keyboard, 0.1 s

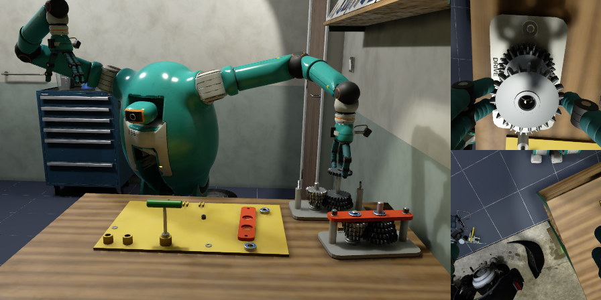R -562 106 1424, 0 100 0, 90 0 -44, 126, tips 0 -75 146, 12 74 147, -12 74 147. L 362 361 1204, 0 100 0, -2 0 -100, 64, tips 0 43 145, 12 -37 147, -12 -39 146. Base. Camera 507, 0 24 97, 100 -1 0

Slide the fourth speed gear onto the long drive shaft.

L> f4 x15
